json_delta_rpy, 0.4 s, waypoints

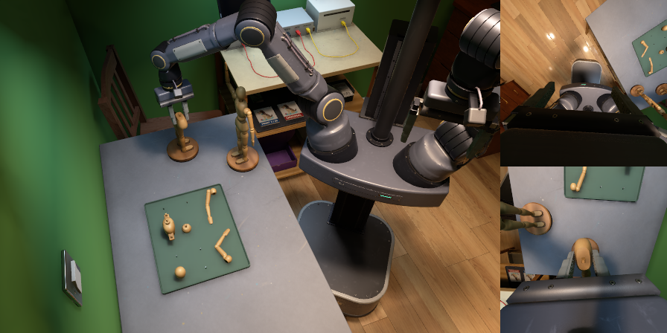R 181 -634 214, 9 10 -99, 74 -67 0, 33. L 371 71 547, 0 0 -100, 0 -100 0, 110. Base. Camera 971 -83 1088, -60 -23 -77, -35 94 -1

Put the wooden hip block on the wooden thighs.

{"right": {"position": {"x": -0.5, "y": -0.8, "z": -10.7}, "grip": 0.00}, "left": {"position": {"x": 0.0, "y": 0.2, "z": 0.0}, "rotation": {"roll": -0.1, "pitch": -0.1, "yaw": 0.0}}, "base": {"forward": -0.2, "left": 0.0, "turn_left": 0.0}}
